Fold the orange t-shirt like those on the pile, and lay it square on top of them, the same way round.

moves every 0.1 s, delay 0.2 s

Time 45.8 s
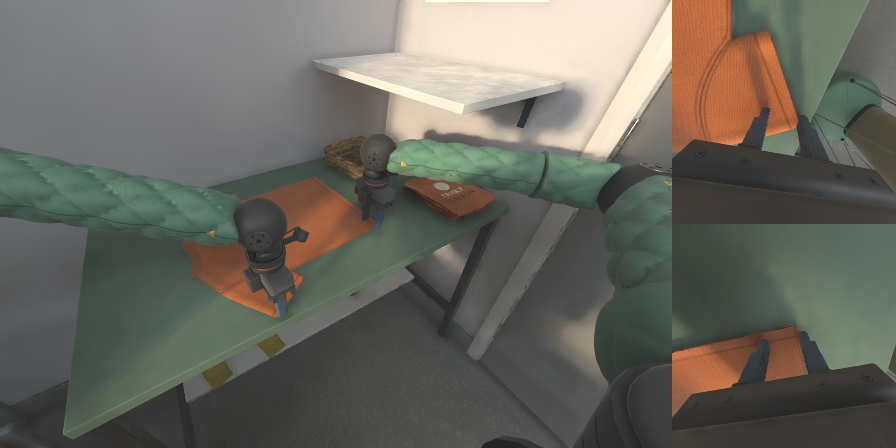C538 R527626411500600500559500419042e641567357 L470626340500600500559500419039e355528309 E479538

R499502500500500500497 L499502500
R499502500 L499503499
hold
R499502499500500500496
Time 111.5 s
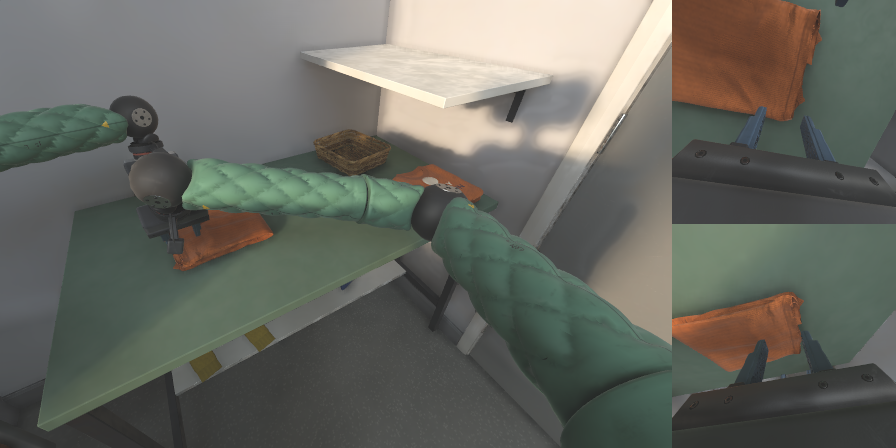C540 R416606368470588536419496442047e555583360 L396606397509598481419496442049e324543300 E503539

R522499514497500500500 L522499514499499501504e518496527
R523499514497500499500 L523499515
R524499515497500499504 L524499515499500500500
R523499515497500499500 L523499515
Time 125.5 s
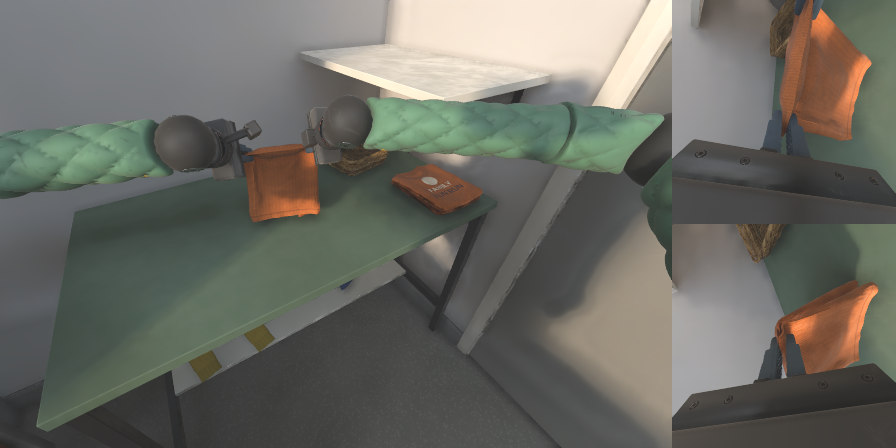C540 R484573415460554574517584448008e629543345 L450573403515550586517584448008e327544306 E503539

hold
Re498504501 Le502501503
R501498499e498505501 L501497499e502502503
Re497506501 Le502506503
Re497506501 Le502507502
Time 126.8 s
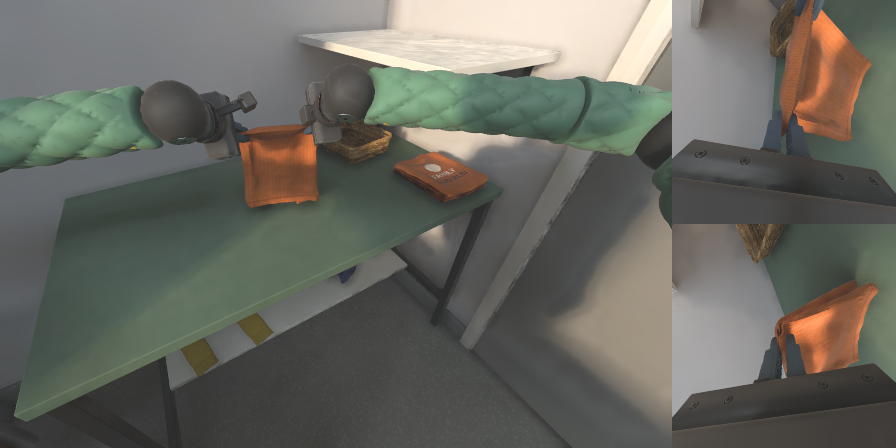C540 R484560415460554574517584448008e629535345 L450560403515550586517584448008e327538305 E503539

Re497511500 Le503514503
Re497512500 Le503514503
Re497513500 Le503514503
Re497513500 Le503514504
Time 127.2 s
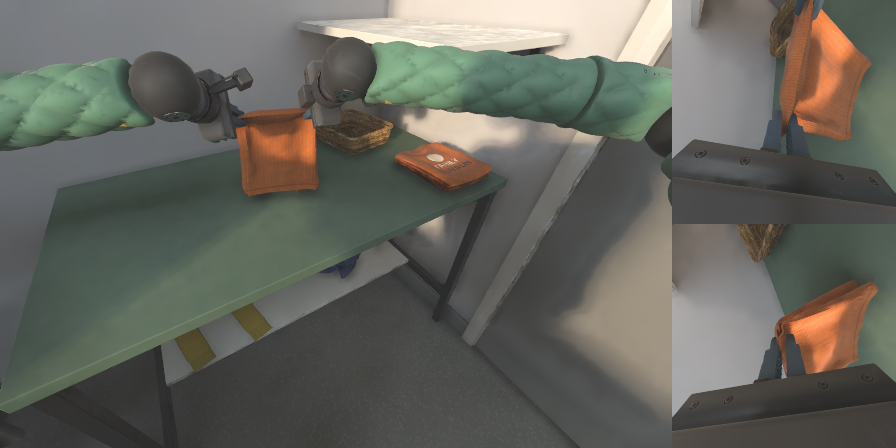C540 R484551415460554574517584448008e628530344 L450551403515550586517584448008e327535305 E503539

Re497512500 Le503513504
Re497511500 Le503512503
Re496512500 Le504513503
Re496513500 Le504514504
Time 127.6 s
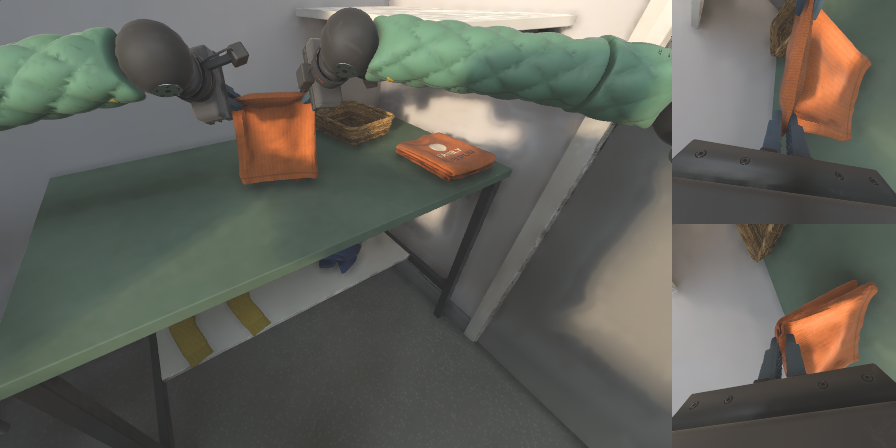C540 R484542415460554574517584448008e628526343 L450542403515550586517584448008e328532306 E503539

Re496512500 Le504513504
R501499499e496512500 L500498499e504513503
Re496514500 Le504514503
Re496513500 Le504514504
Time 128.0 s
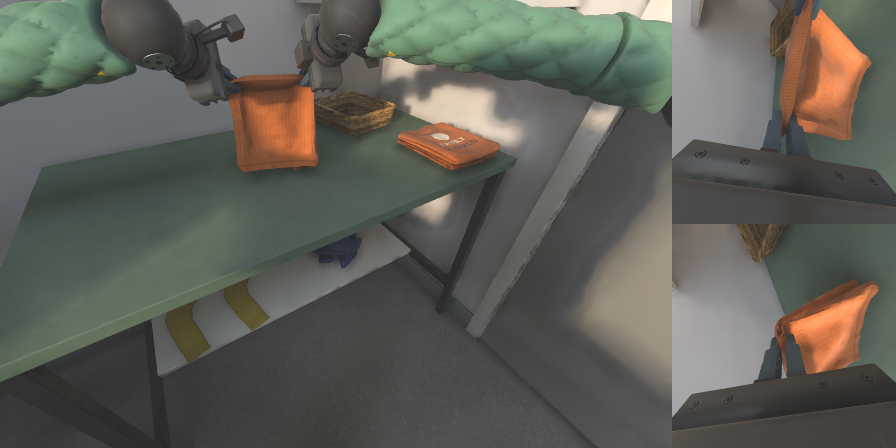C540 R484534415460554574517584448008e627521343 L450534404515550586517584448008e329528306 E503539

Re496511501 Le504511504
Re497509501 L501498499e503509504
R501499499e497508501 Le503508503
Re496508502
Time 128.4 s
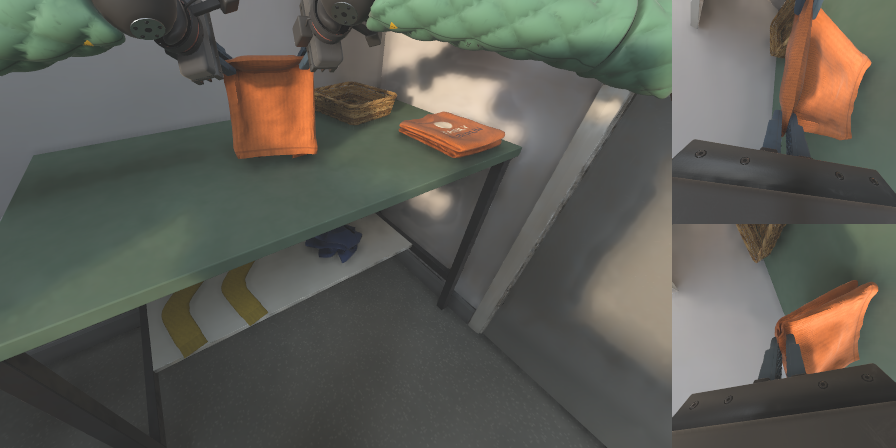C540 R484526415460554574517584448008e626517342 L450526404515550586517584448008e330525306 E503539

hold
hold
hold
hold
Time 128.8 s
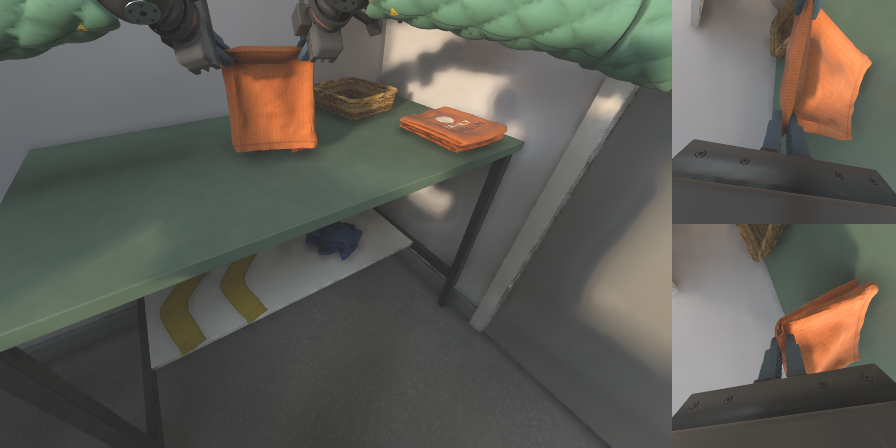C540 R484523415460554574517584448008e626515342 L450523404515550586517584448008e330524306 E503539

hold
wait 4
R506500505504498500500 L506499502504498501500
R511500511507497501500 L512500505507496502500
R514501514508496502500 L516501507507496502500
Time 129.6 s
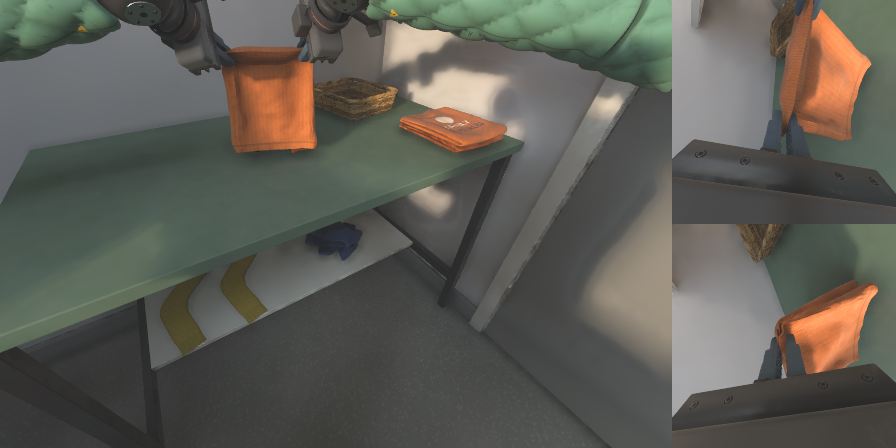C540 R484523415459553574517584449008e626515342 L450523404514549586517584449008e330524306 E503539

R513500513508496502500 L515500507507496502500
R512500513508497502500 L514500507508496502500
R512499514508497502500 L515499508508496502500
R513500514507497502500 L516499509507497503500
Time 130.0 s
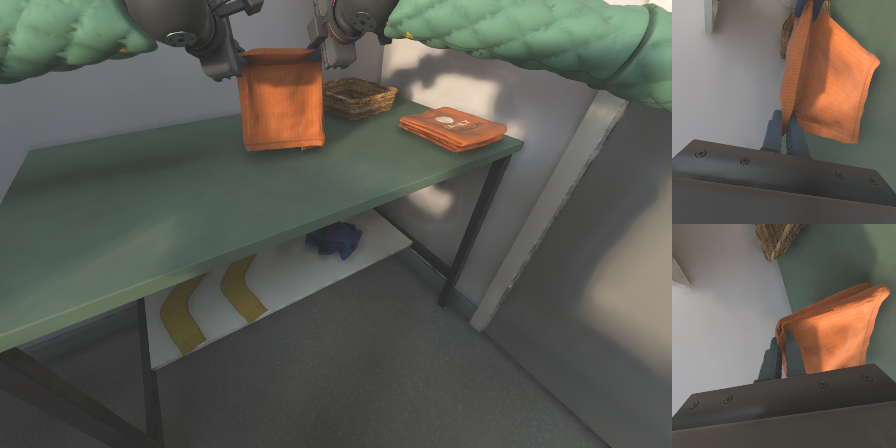C540 R489524422454544577517590460008e631521340 L456524407508540591517590460008e335523313 E503539

R515500514506498502500 L517500509506498503500
R516499514505498502500 L517500509505498502500
R515499514505498502500 L518499509505498501500
R517499514504499501500e508510496 L518499510504498501500e519497518
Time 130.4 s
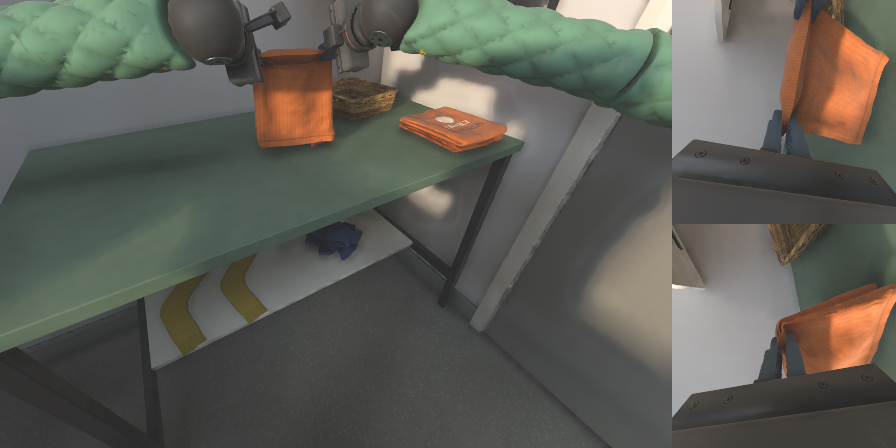C540 R495525428450535579516594469008e636527338 L463525412502531595515594469008e342522321 E503539

R517499514503500501500e507507496 L518499511503499501500
R517498514 L519498511
R519499515502500500500 L519499512502500500500
R521500516502501500500 L521499514
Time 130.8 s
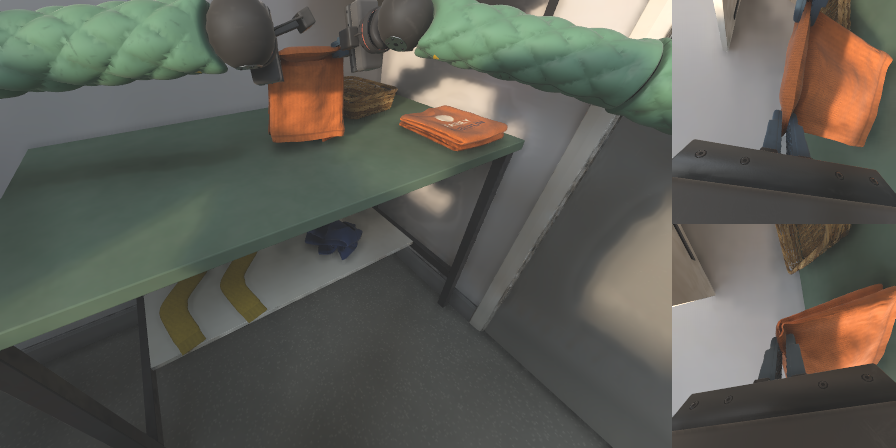C540 R501524435448530580515595473008e640530336 L470524417500526596515595474008e349519328 E503539

R521499517502501500500 L522499514
R522499517 L523498515501500500500
R523499518 L524499516502501500500
R524499518502501500500e505502497 L524499516e525500518
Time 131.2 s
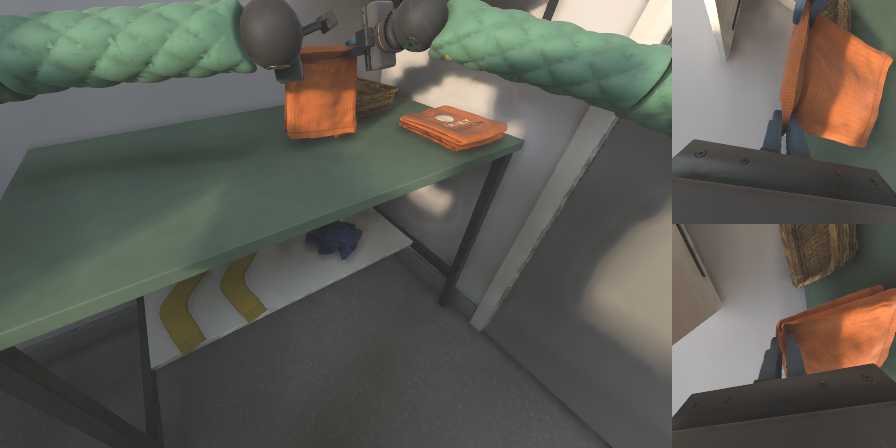C540 R510524443449529581515596475008e644532334 L480524424500525597515596475008e358519335 E503539

R524498518 L524499516e527498518
R525498518501501500500 L525497516502501500500
R525499519501501500500 L525498517
R524499519501501500500 L525499517
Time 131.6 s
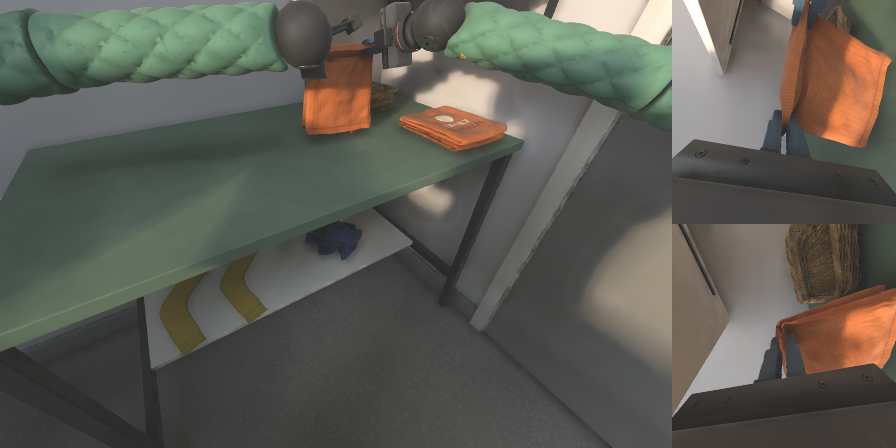C540 R521525451449528582515596476008e647532331 L490525432500524597515596476008e368518343 E503539

R525498520501502499500 L525498517501501500500
R524498519 L525498517
R523498517502501500500 L523498516
R523498517502501500500 L523498515501501499500e526503513
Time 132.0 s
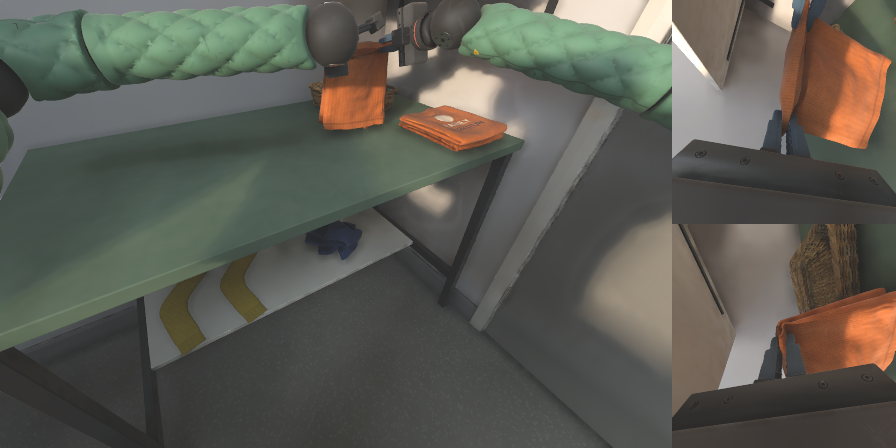C540 R532525460451527583515596477008e649532329 L502525440502523597514596477008e379518349 E503539

R522498517501502500500 L522498515e526502512
R521498516 L521497515501501500500
R520499514501502499500 L519497513501502500500
R519498514e496501504 L518498512
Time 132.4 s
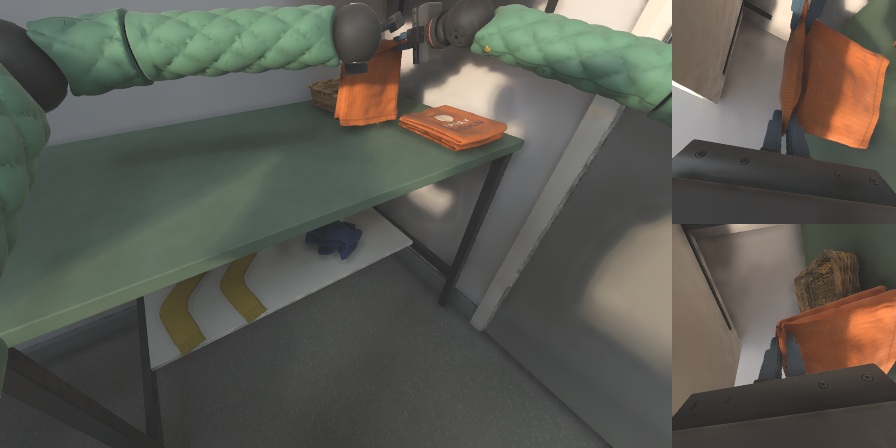C540 R542525468452526584514596478008e650533328 L512525448502522598515596478008e389517354 E503539

R517498513e496498503 L517498511
R516498511501502500500e496502504 L516497511501501499500
R516497511 L515497510
R514498511501502499500 L514498510
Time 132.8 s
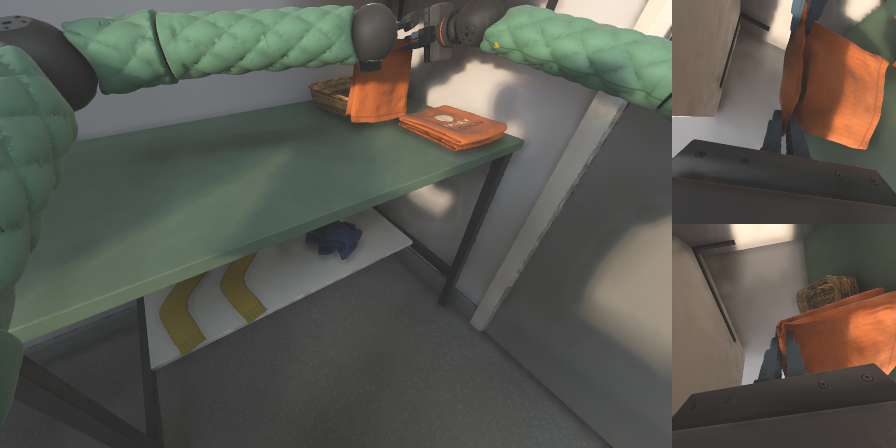C540 R550525474453526584514597478008e650531327 L520525453504522598514597478008e398517357 E503539

R514498511 L514498509501501500500
R514498510 L513498509
R514498509500501500500 L513497509500501500500
R513498509500502500500 L513497508500501499500
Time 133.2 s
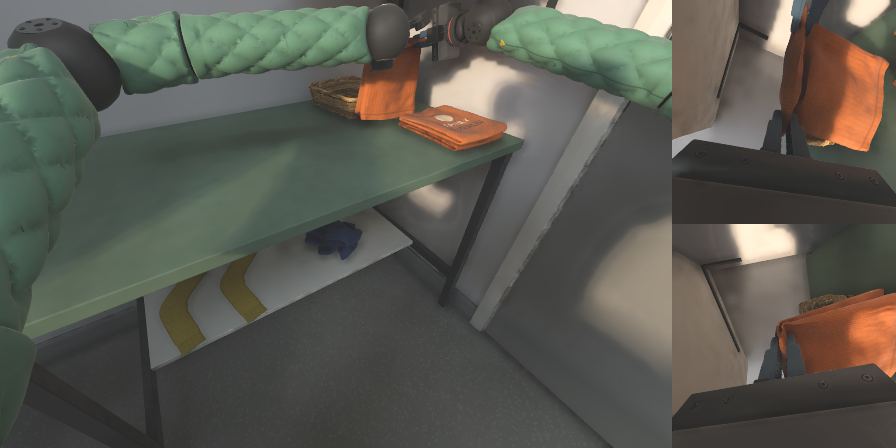C540 R557525479455526585515597478008e650532327 L527525458505521598514597479008e405518360 E503539

R513498509501502499500 L512497508
R512498509 L511498507501501500500
R512498509501502500500 L511497508
R510498507 L511497507
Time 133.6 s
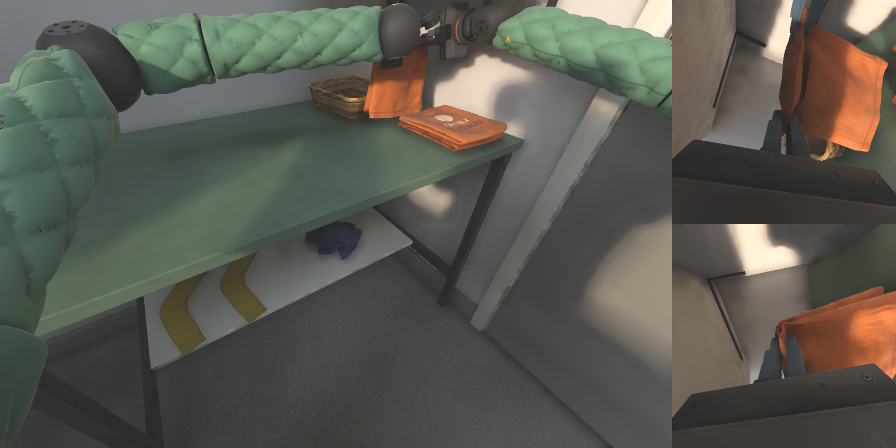C540 R563525483457526586515596478008e650532328 L533525463506521598515596478008e412519362 E503539

R511498507 L510497506500501500500
R510498507501501499500 L509497506
R509498507 L509497506501501499500
R508498506 L508498505
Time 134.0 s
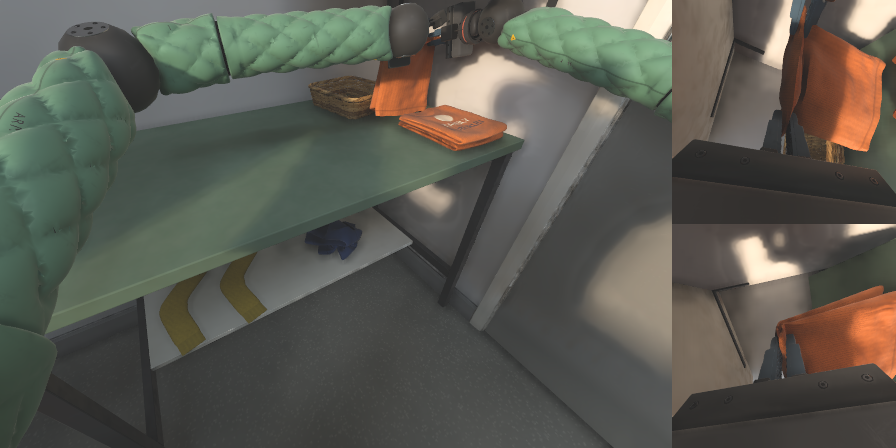C540 R568525487458526587514597478008e649533328 L539525467507521597514597478008e418519363 E503539

R507498505500502500500 L506498504e514503503
R504497503 L504497502
hold
R499498499
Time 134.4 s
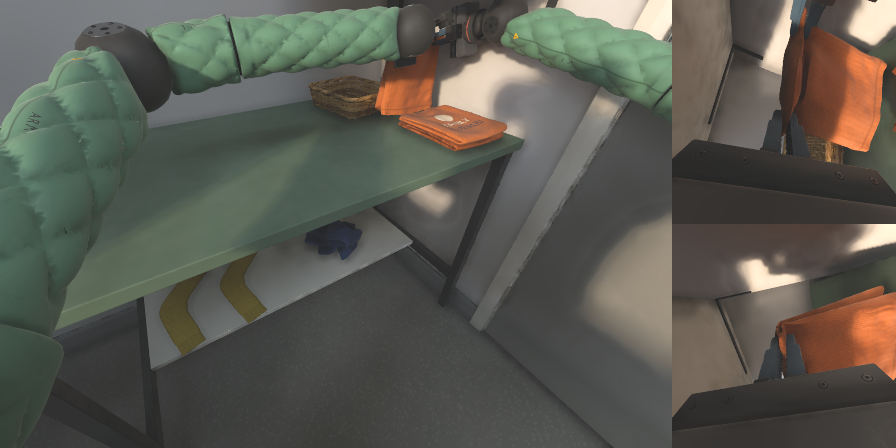C540 R572525490459526588514597478008e649533329 L543525469507520598515597479008e423520364 E503539

hold
hold
L498498498
hold
hold
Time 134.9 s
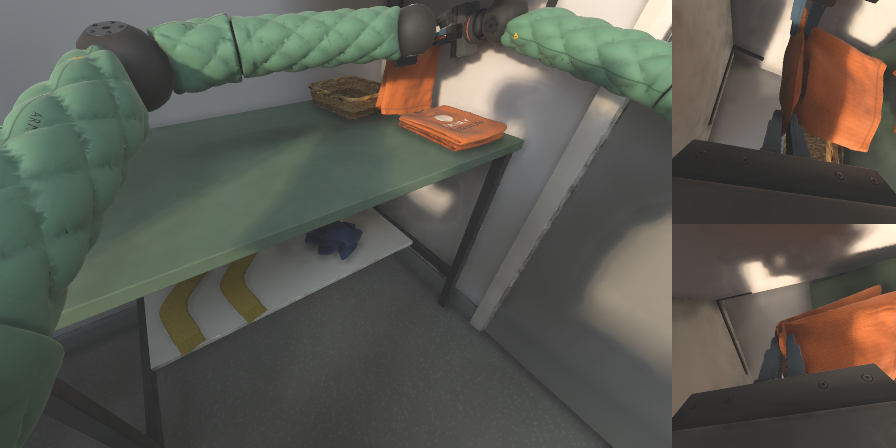C540 R572525490460526588514596478008e648533329 L543525470508520598515597479008e423519364 E503539

hold
hold
hold
hold
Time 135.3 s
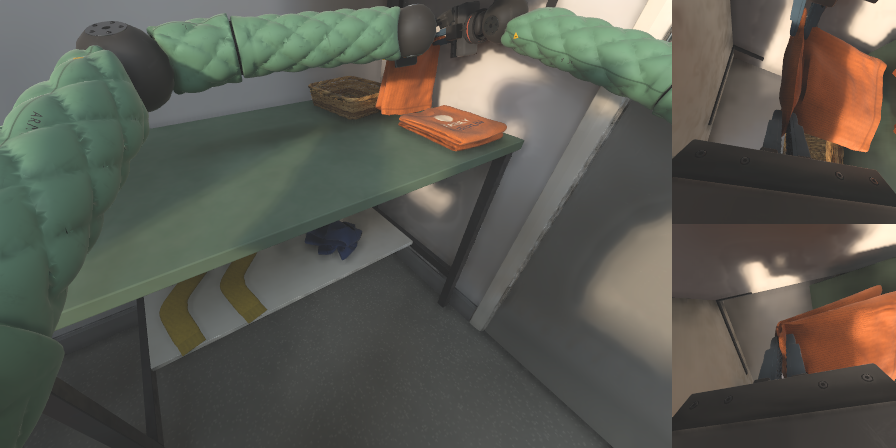C540 R572525490460526588514596478008e648533329 L543525470508520598515597479008e423519364 E503539

R501500496 L500500496
R504502494 L503501493
R505502493 L504502491
R505502492 L504502491
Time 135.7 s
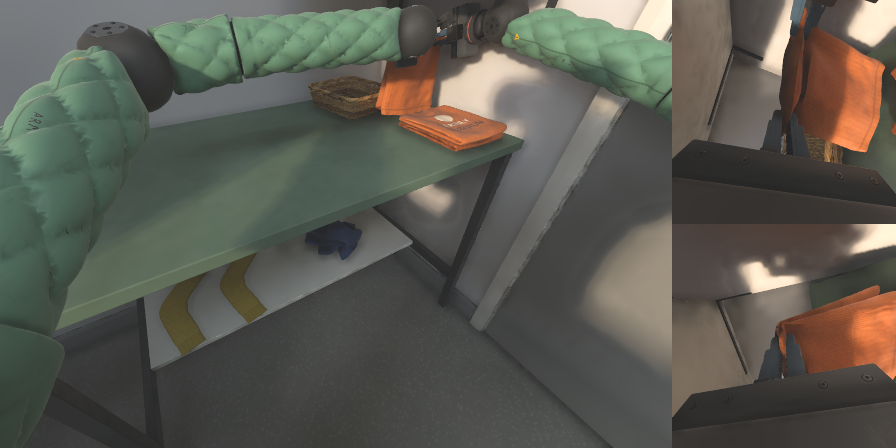C540 R573526489460526588514596478008e649533329 L544526469508520598515597479008e423519364 E503539

R505502491500500499500 L504502491499500500500
R506502491 L505502490499500499500
R506501490 L506502489
R506502489499500500500 L506502489
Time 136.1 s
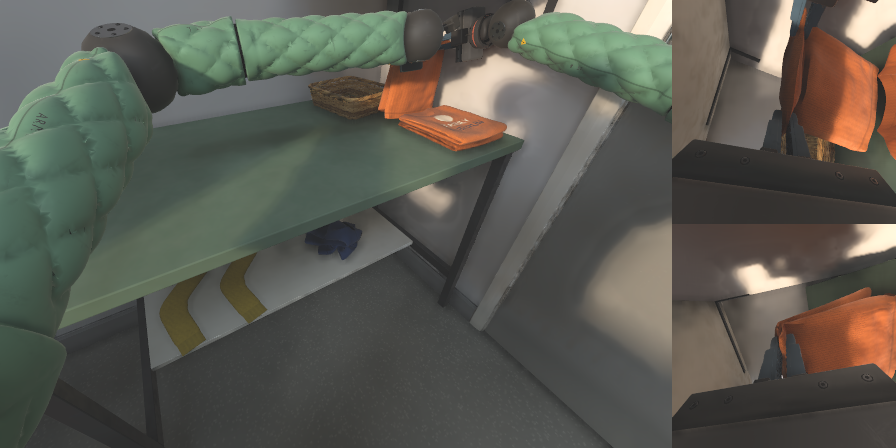C540 R575528486460526588515596478008e652535326 L546527466508521597515596478008e424520364 E503539

R507502489499500499500e504502496 L506501488499500499500
R507501488499500499500 L506501488
R507500487499500499500 L507501487499500499500
R508501488499501499500 L507501487499500499500
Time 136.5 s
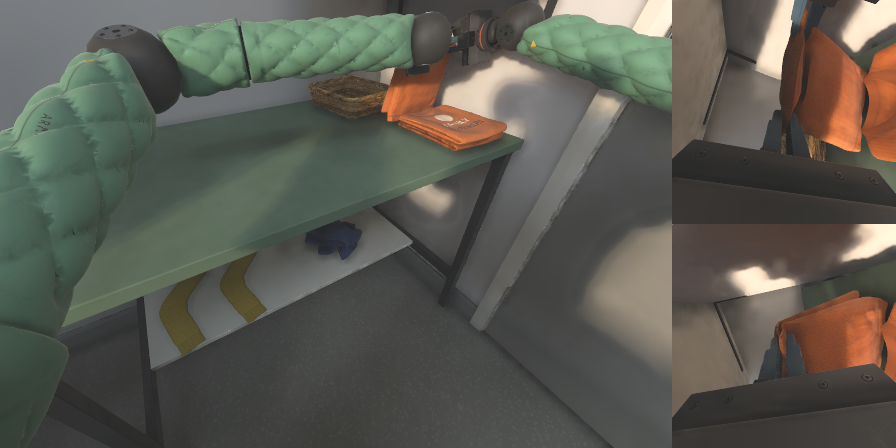C540 R579529482460528587516596477008e656534322 L549529461508522597516596477008e426520364 E503539

R508501487499501499500 L507502486499500499500
R508502487499500498500 L507501487498500499500
R508501488498500498500 L507501487498500499500
R507502487 L507502487499500499500
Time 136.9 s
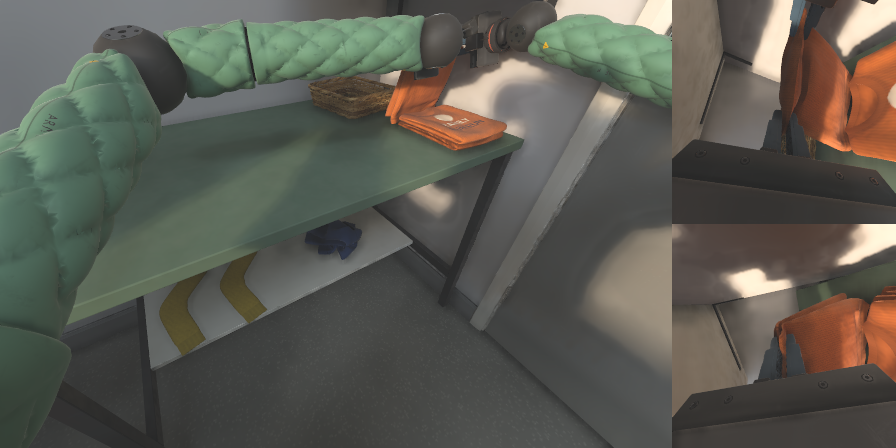C540 R582530477460530587517595475008e660534318 L553530456508524597517595475008e427520365 E503539

R507502488499500499500 L506503487499500499500
R507502489498500498500 L506502488498499499500
R506503489498500498500 L506503488498499498500
R507504488498500498500 L506503488498500498500
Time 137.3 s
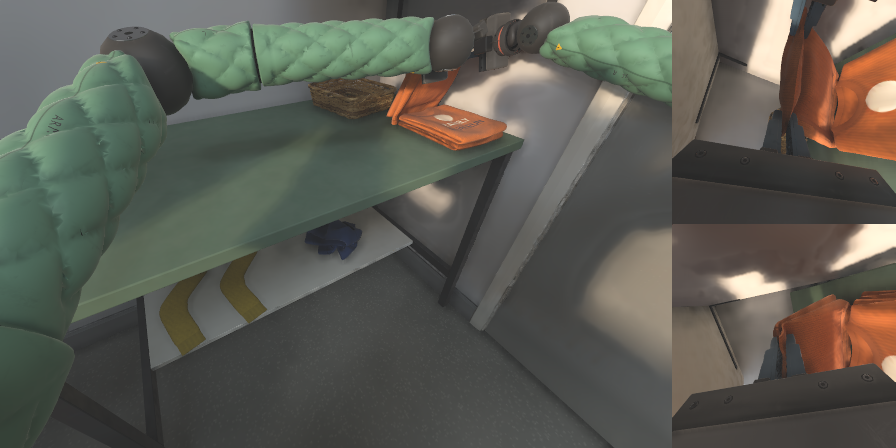C540 R586532472461533586519594472008e664535314 L556532451508527596519594472008e429521365 E503539

R507505489 L506504489498500498500
R506505489498500498500 L506505489498500498500
R506506489497500498500 L506507488498500498500
R506506489497500498500 L505507488498500498500
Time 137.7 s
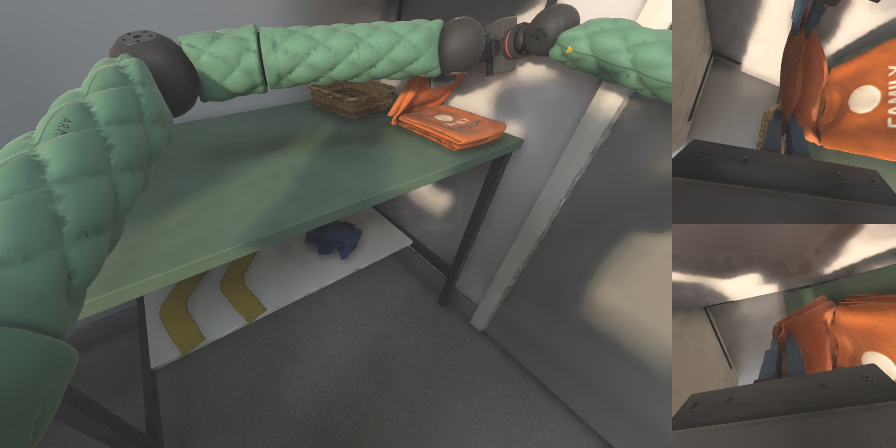C540 R589535467461537585521593469008e667535310 L560535447508530595521593469008e432522365 E503539

R506507490498500498500 L505507489497500498500
R506508490498500498500 L505508490497500498500
R506508490497500498500 L505508490498500498500
R506508490497500497500e502499497 L505508489497500498500
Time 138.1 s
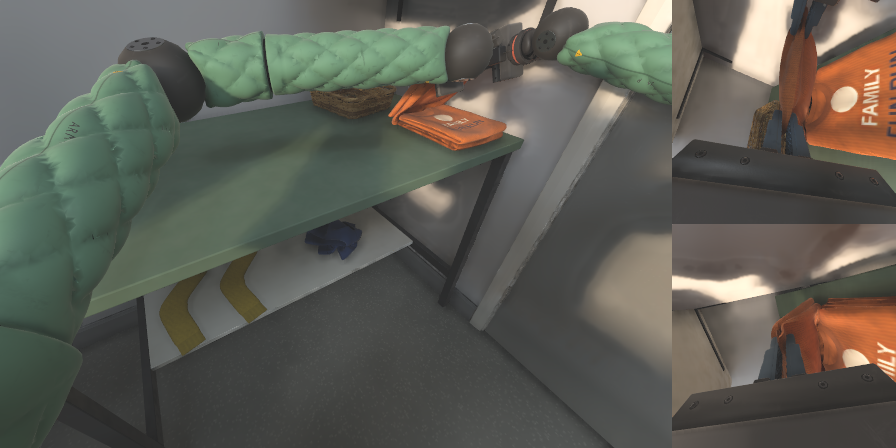C540 R592539463462541583523591466008e669536307 L562539443509534594524591465008e433524366 E503539

R505508490497500497500e501500499 L505507489497500498500
R505507490497500498500 L505507489497500498500
R505508491497500498500 L505508490497500498500
R506508491497500498500 L504507491498500498500
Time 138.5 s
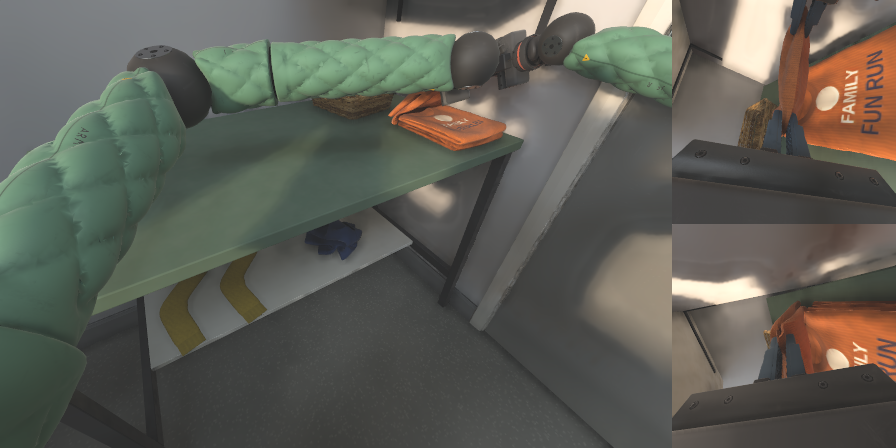C540 R595543459463546581526588462008e672536304 L565543439510537592526588461008e435527367 E503539

R505508491497500497500 L504507491498500498500
R504507491497500497500 L504506491497500498500
R504506491497500498500 L504506491497500498500
R505507491498500498500 L504506491497500498500
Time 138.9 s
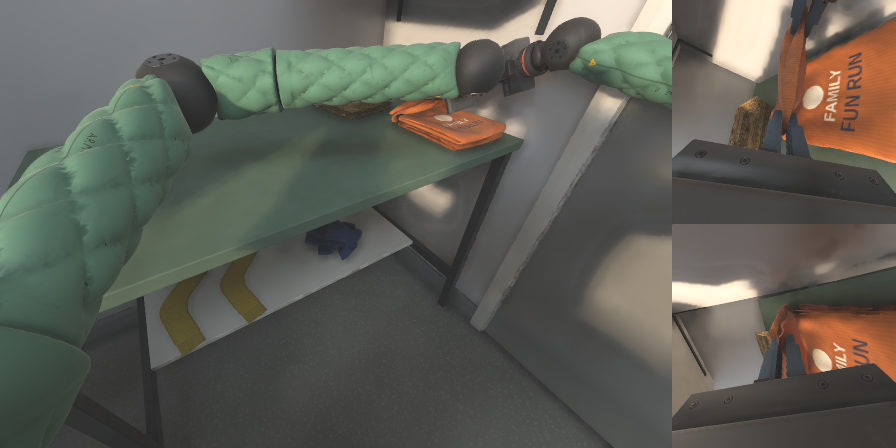C540 R597547456464550579529586458008e673537301 L568547435511541591529586458008e436529367 E503539

R505507492498500498500 L504506491497500498500e508505501
R504507492497500498500 L504506491498500498500e507506501
R504507492497500498500 L504506491498500498500
R504506493497500498500 L503507491497500498500
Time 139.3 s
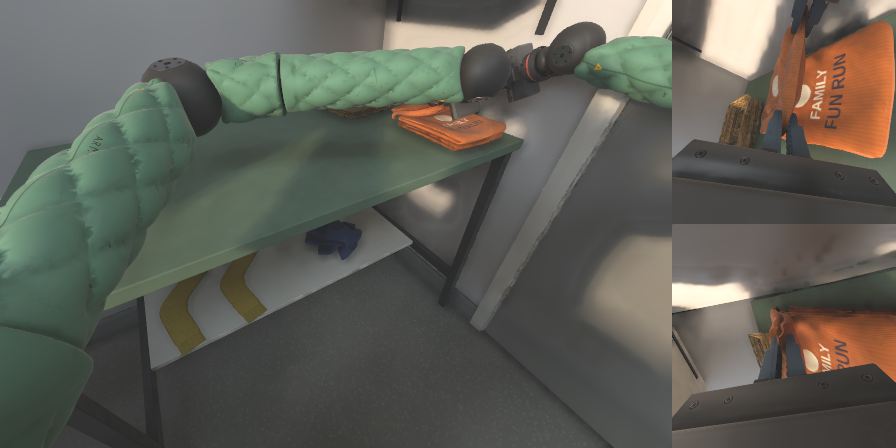C540 R599551452465554577531584455008e675537299 L570550432512544589531583454008e438531368 E503539

R504506493497500497500 L503507492497500498500
R503507492497500497500 L504506492497500498500
R503507492497500498500 L504505492497500498500
R504506493497500498500 L503505492498500498500
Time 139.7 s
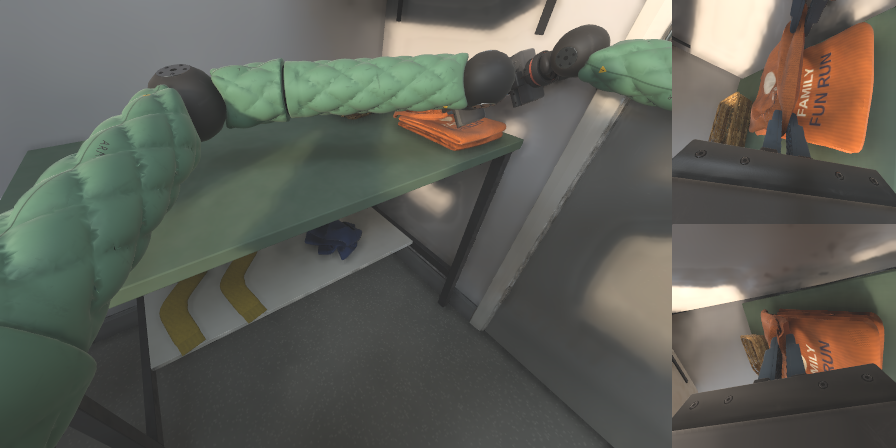C540 R601554449467558574534581452008e676538297 L572554429513547587533581451008e439533368 E503539

R504506494497500498500 L502506493498499498500
R503506494497500498500 L502505494497500498500
R502503496 L501502496
hold
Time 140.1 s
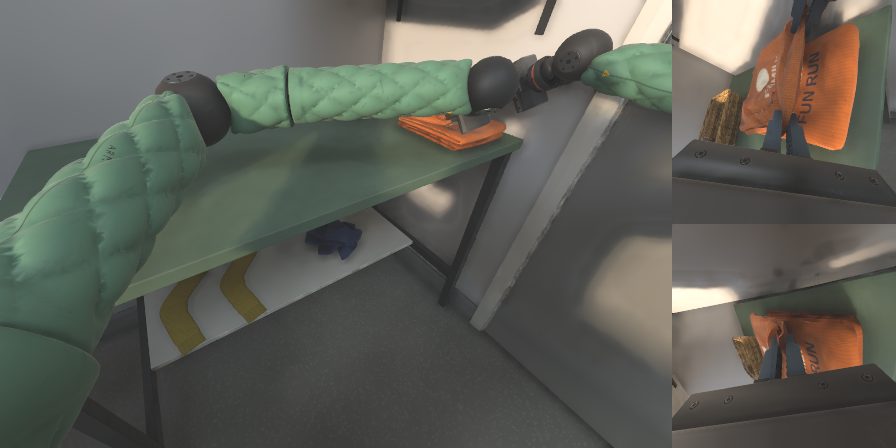C540 R603558447468562572535578448008e677538295 L574558426513550585536578449008e440535368 E503539

hold
L499498498
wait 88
R499499499 L499499498
R500500498 L500499497501499500500
R501500497501500500500 L501500496
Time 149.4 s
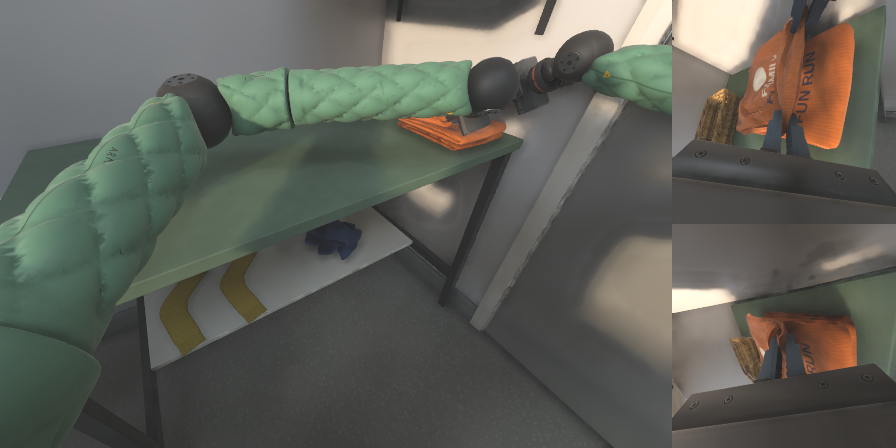C540 R604558446468563571536577448008e677538295 L574558426514551585536577447008e441536369 E503539

R501501496 L501501495501500501500
R501501495501500500500 L501501495
R501501495501500501500 L501501495501500501500
R502502495502500501500 L502502494
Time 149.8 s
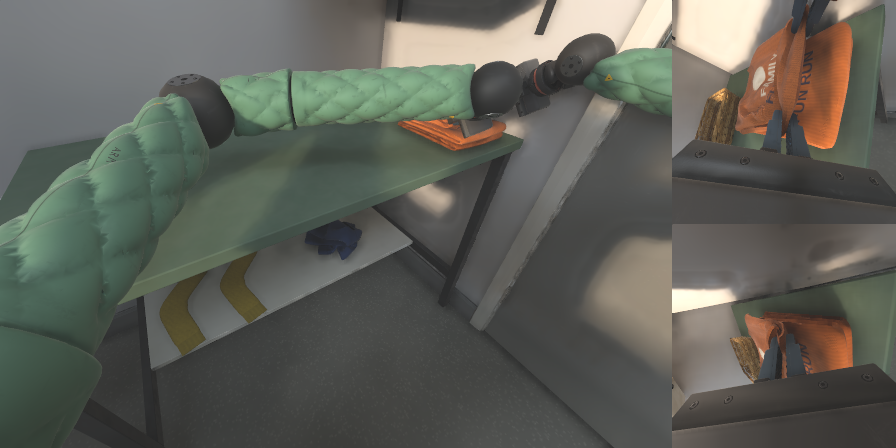C540 R604559445468562571535578448008e678539294 L575559425513550585536578449008e442536369 E503539

R503503495 L502502493501500501500
R503502495501500501500e501503499 L502503494501499501500
R502502495501499501500e501503499 L501502494501499501500
R501502495 L501502494501500501500
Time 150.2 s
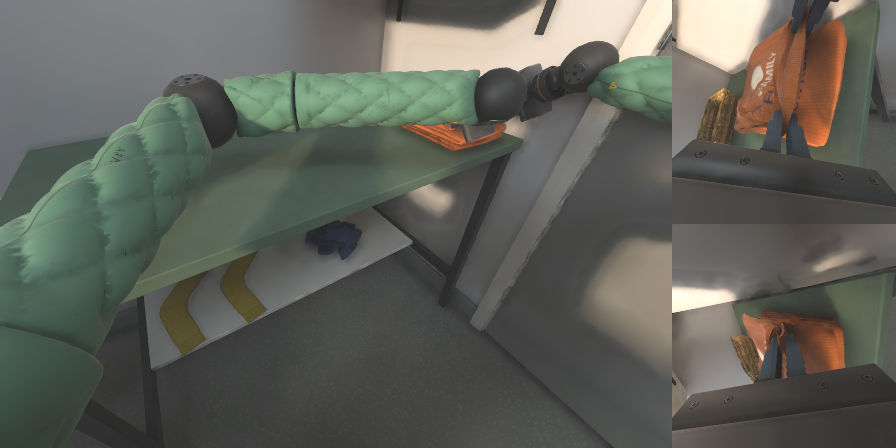C540 R605561443467560573534579450008e680541291 L576561423512549586534579450008e443536369 E503539

R501502496501500501500 L501501495501500501500
R501500497 L500501496
R501500497 L500501497500500500500
hold
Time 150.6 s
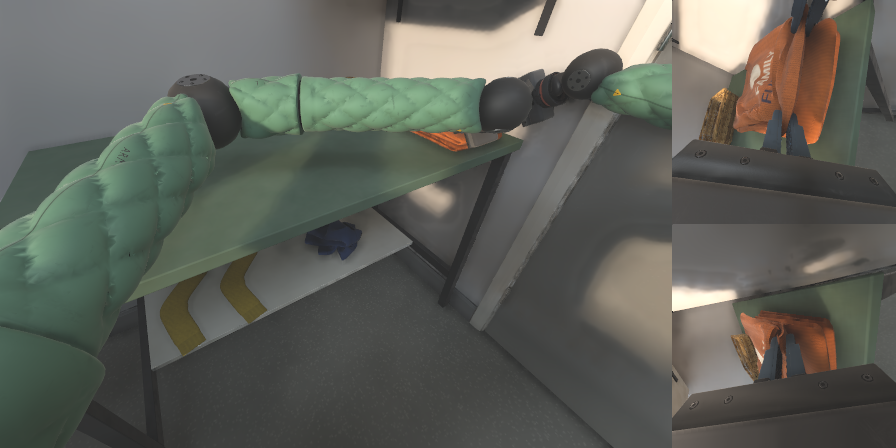C540 R606563442465558573533581452008e681542288 L577563421510548587533581452008e445536369 E503539

hold
hold
hold
R498495501500500499513 L498497500499500499513
R497492502499500499525 L497494502498500499525
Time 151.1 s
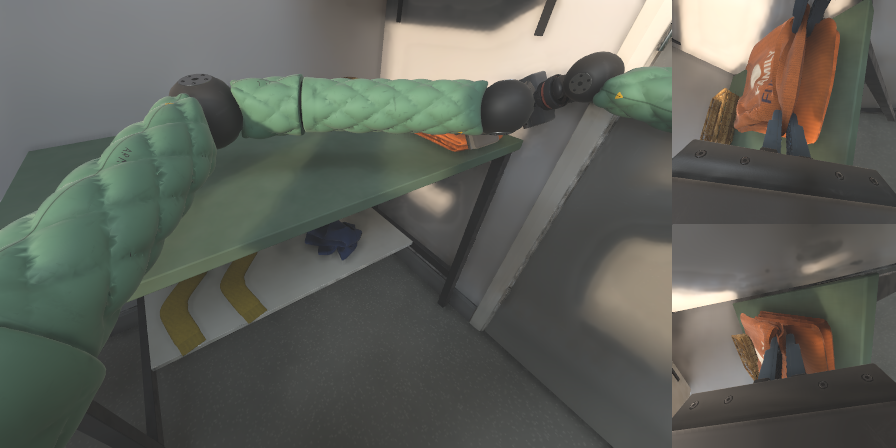C540 R607563441465558573533581452008e682542288 L577563421510547588533582452008e445536369 E503539

R497491503 L496493502
R497493503499500499509 L497495503498500499509
R497492502 L497493503
R497493501499500499504 L497494502499500499504
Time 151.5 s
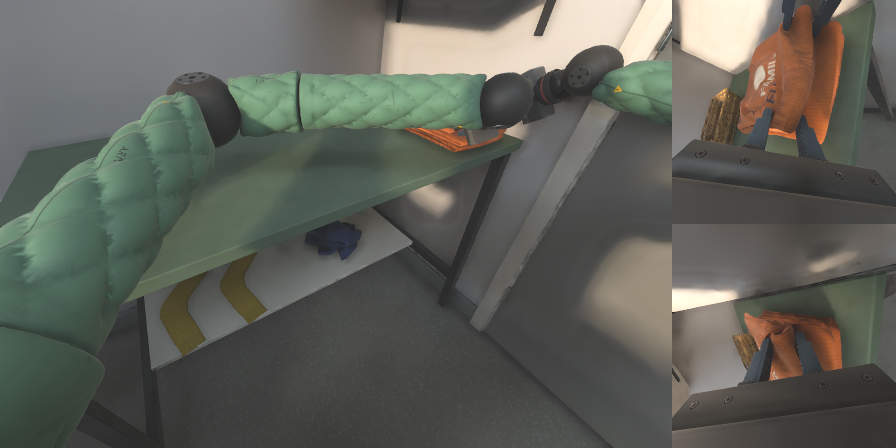C540 R606561443465559573533581451041e681541289 L576560422510548587534581451041e445536369 E503539

R498493500 L497494501
R498494500 L498495500
R499496499 L499496498
R500497497 L500497497499500500500
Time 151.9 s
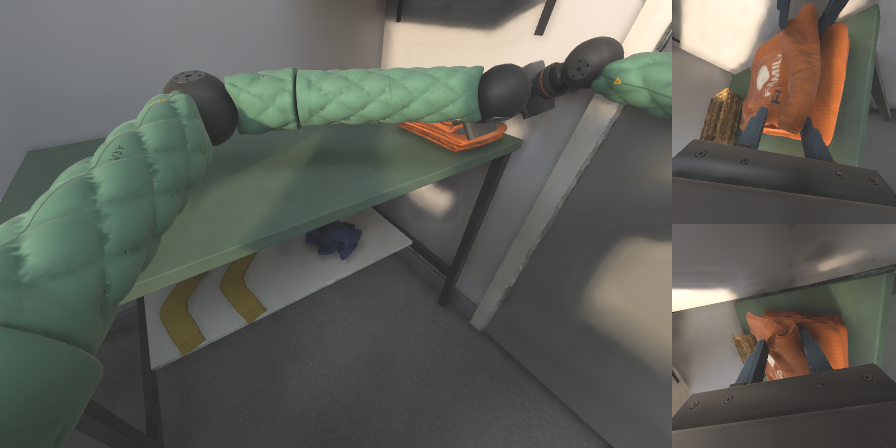C540 R605559443465560572534580450046e680540291 L576559423511549586534580450046e444535368 E503539

R502497495499500499500 L502497495
R503497493499500499503 L503497493500500499503
R503498491 L504498491
R504498490 L505498490
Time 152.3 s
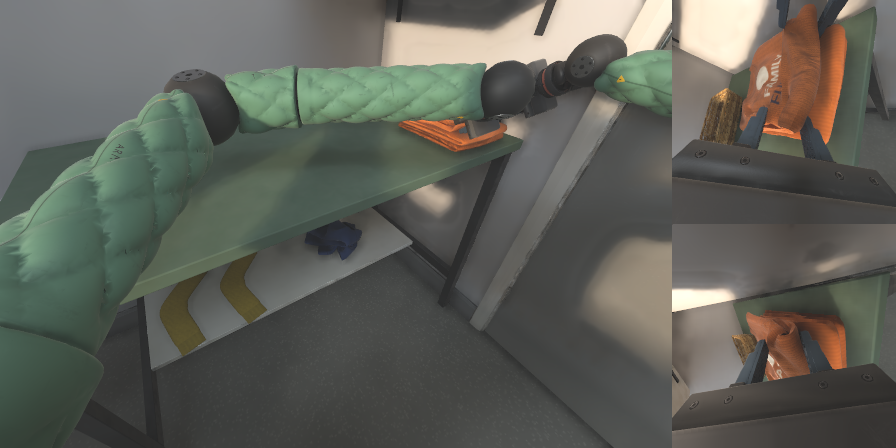C540 R606558442466561572535579449046e680540290 L576558421511550586534579449046e444535368 E503539

R506498489 L505498489
R507498488 L505498488499500500500
R506498488 L506498488
R505497488 L506497488
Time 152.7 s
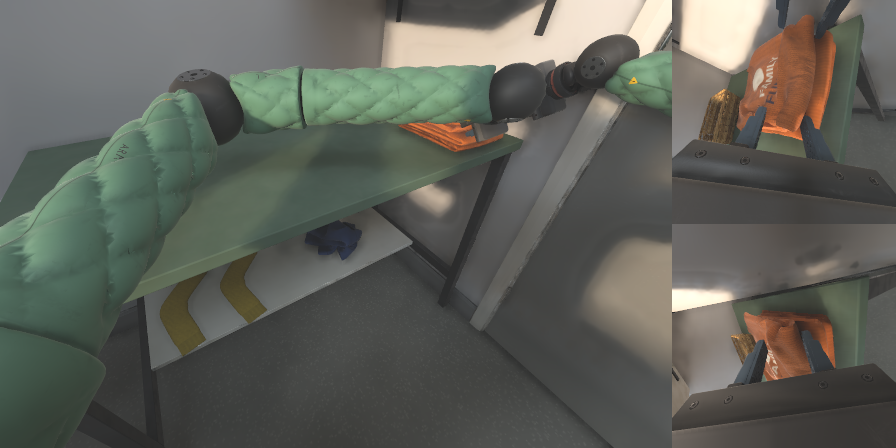C540 R609558438466561572535579449049e682541286 L579558417511550586535579449049e446535368 E503539

R505497489499500499500 L506497488
R505497489499500499503 L505497489500500499503
R505496488 L504497488499500499500
R504495488499500500500e502500495 L503495487
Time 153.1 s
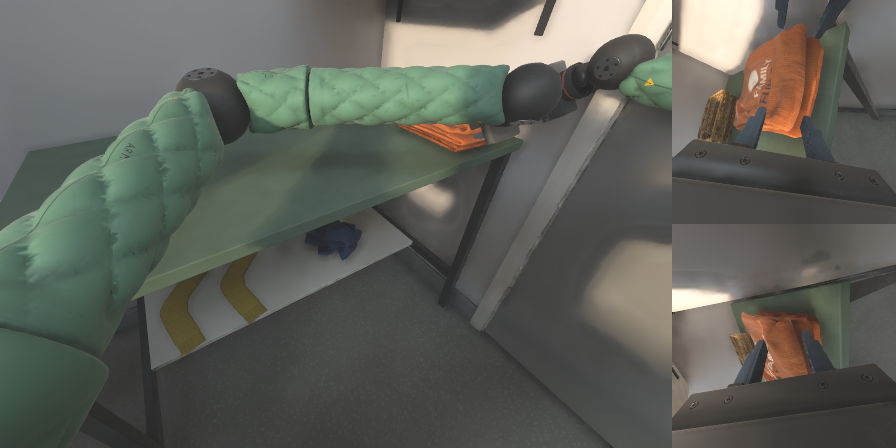C540 R611558433466562571535578449049e684541282 L582558412511551585535578449049e449534368 E503539

R503493488499500499500e502496494 L502493486499500499500
R502491487499500499500e502497494 L501492485
R502489486498500499500e502500495 L500490485499500499500
R502490485498500499503 L499489484498500499503
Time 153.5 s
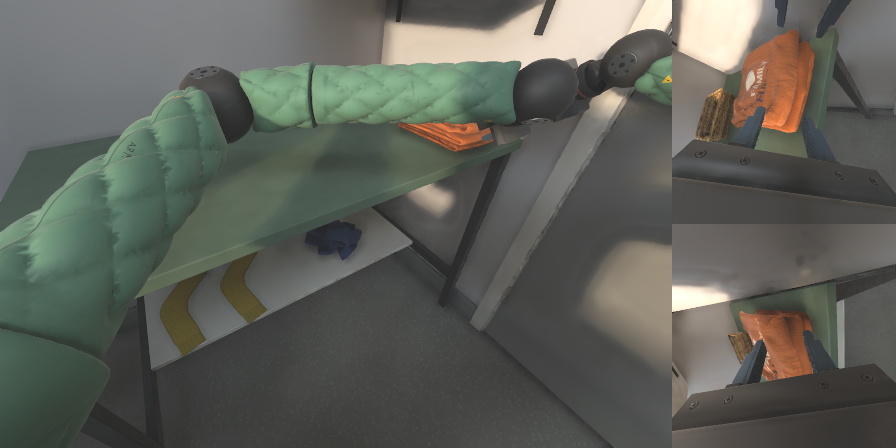C540 R614556428467563570536577448052e686540278 L583556407512552585536577448052e450534368 E503539

R501489486498500499500 L499489485498500499500
R501488487 L499489485499500499500
R500489488499500499500 L498489486499500499500
R500490487499500498500 L497489486499500499500
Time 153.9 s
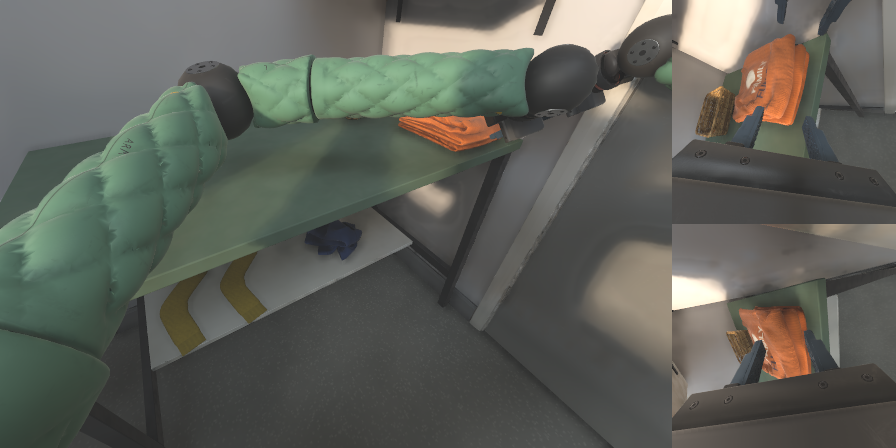C540 R615552422468565569537575446055e687540274 L583552401513554583537575446055e451532368 E503539

R499488487499500499500 L497488486499500499500
R499487488499500499503 L497488486499500499503
R499486488499500499500 L497488486498500499500
R498486488498500499504 L496487486498500499504
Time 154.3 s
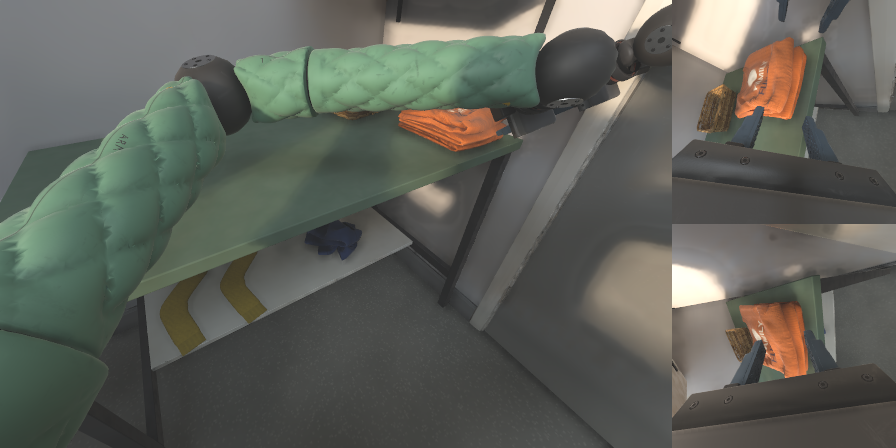C540 R615548417469567568538574444055e688539271 L583548395514555583538574445055e451530367 E503539

R498486489 L495485486
R498486489499500499500 L494486486
R497486489 L495486487499500499500
R497486490499500499500 L495486488
